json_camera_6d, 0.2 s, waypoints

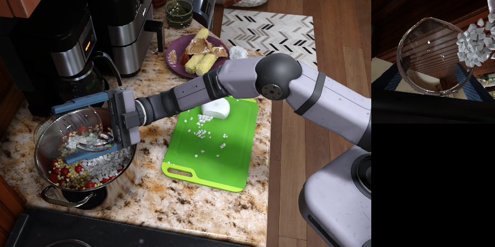R -255 24 777, -79 27 -56, 11 94 31, 102. Camera 910, 0 -60 -80
{"arm": {"position": [-0.255, 0.024, 0.777], "rotation": [-0.609, -0.183, 0.772, 0.109, 0.945, 0.310], "gripper": 0.102}}

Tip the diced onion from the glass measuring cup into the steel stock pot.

{"arm": {"position": [-0.254, 0.021, 0.774], "rotation": [-0.619, -0.167, 0.767, 0.104, 0.951, 0.290], "gripper": 0.093}}
